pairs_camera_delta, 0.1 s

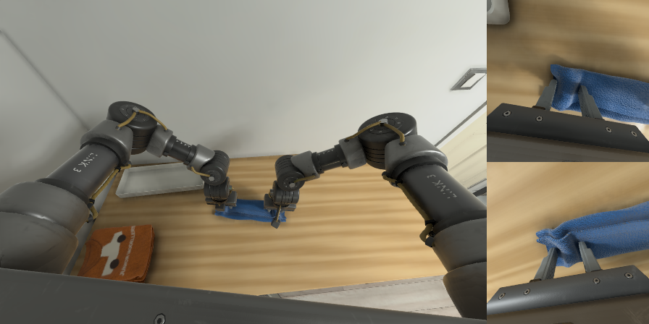R 134 197 725, 2 50 87, -100 -7 6, 43. L -79 183 738, 2 50 87, 100 7 -6, 42. Base. Head 5 50. Camera 707, 0 -64 -77

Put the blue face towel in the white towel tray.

R: position x=-3 y=+0 z=+2 rotation rx=+0.0 ry=+0.0 rz=-0.1 grip=-3 | L: position x=+2 y=+1 z=+1 rotation rx=-0.1 ry=-0.1 rz=+0.0 grip=-3 | base forward=+0 left=+0 turn_left=+0.0 | head pan=+0.1 tilt=+0.0
